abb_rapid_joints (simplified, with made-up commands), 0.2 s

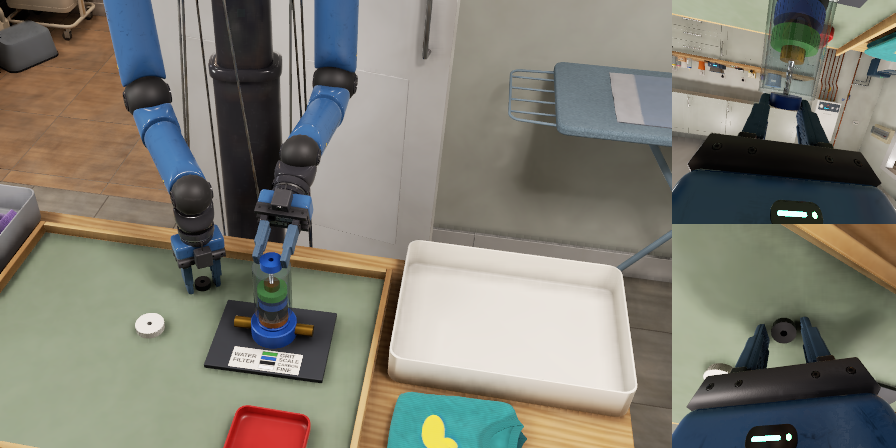R joints -24 9 82 0 -90 0, 454 -48 25, 0 0 -100, -40 92 0, 46. L joints -12 -8 108 1 -30 -1, 586 107 214, 92 -20 -35, 22 98 0, 39. Torso joints 832. Base. Camera 1611 207 1134, -77 1 -64, 0 100 1
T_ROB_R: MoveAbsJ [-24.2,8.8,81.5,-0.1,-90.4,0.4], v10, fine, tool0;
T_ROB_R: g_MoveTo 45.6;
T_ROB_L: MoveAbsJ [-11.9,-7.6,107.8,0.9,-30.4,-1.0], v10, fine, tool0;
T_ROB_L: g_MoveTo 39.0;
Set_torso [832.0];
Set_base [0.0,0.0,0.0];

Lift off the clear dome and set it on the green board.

T_ROB_L: MoveAbsJ [-12.1,-6.8,113.4,0.5,-36.6,-0.6], v200, fine, tool0;
T_ROB_L: g_MoveTo 29.5;
Set_base [0.0,-0.2,0.0];
